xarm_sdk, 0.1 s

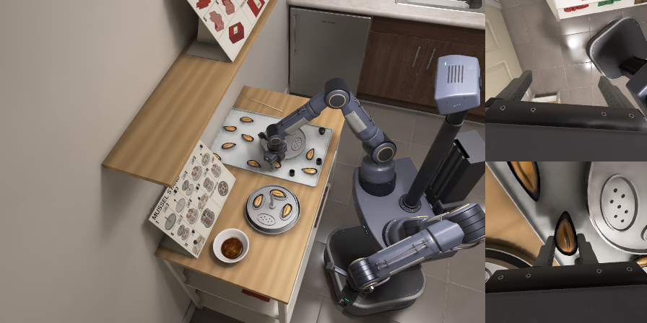R 480 -322 48, 0 -1 -100, -79 -61 0, 36. L 377 343 181, 6 -6 -100, -70 -71 0, 110. Base. Camera 664 682 1503, -2 -59 -81, -98 16 -10
right.set_servo_cartesian([480.3, -322.5, 47.6, 179.9, -0.3, -52.1])
right.set_gripper_position(276)
left.set_servo_cartesian([376.6, 343.2, 180.8, -179.9, -5.1, -44.5])
left.set_gripper_position(850)
base.move(0.0, 0.0, 0.0)

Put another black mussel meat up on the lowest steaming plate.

right.set_servo_cartesian([480.4, -322.5, 49.2, 179.9, -0.3, -52.1])
right.set_gripper_position(247)
left.set_servo_cartesian([376.8, 343.0, 180.9, -179.9, -5.0, -44.5])
base.move(-0.1, 0.1, 0.0)
